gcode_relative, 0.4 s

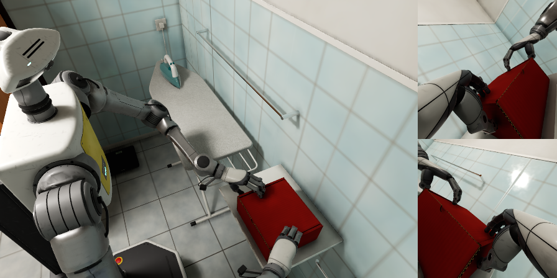R 615 -333 93, 54 34 -77, 65 41 64, 61, tips 12 13 135, 25 90 135, 7 90 135, -11 90 132. L 607 -119 92, 45 -44 -77, -55 54 -63, 62, tips 12 -12 134, 25 -90 135, 7 -90 135, -11 -90 131. Base. Camera 262 -620 999, 24 67 -70, 92 -39 -6

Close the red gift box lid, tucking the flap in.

T1 G91 G1 X-1.1 Y-4.5 Z3.7 A0.1 B-0.5 C0.0 S70.2
T1 M100 (thumb) -1.1 -8.2 -1.2
T1 M100 (index) 0.0 4.4 0.0
T1 M100 (middle) 0.0 5.1 0.0
T1 M100 (ring) 0.0 4.4 0.0
T2 G91 G1 X-0.2 Y5.4 Z2.9 A-0.5 B-0.4 C-0.1 S67.4
T2 M100 (thumb) -1.0 5.9 0.0
T2 M100 (index) 0.0 -3.9 0.0
T2 M100 (middle) 0.0 -5.3 0.2
T2 M100 (ring) -0.1 -4.7 0.0
